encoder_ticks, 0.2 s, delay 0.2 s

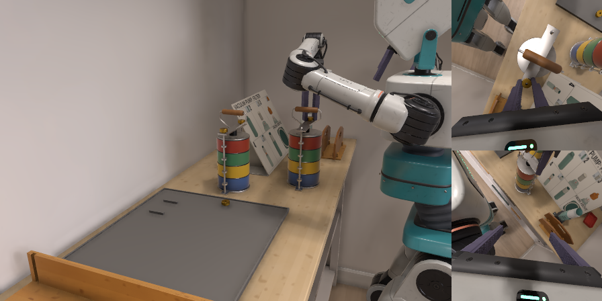R joints 127 76 -46 132 -35 115 26, 198 -265 1198, 34 20 -92, 78 -61 15, 128. L joints 109 1 -81 77 -74 103 -147, 416 -55 1087, 0 0 -100, 72 70 0, 25. Torso joints 345. Base. Camera -54 1204 1376, 53 -80 -30, -84 -55 -2
3488,2917,1525,3553,1648,3357,2343,128,3284,2063,1130,2926,1211,3219,380,25,345,0,0,2048

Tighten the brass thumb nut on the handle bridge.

3488,2916,1525,3553,1648,3357,2343,128,3286,2057,1129,2918,1214,3225,381,36,345,0,0,2048
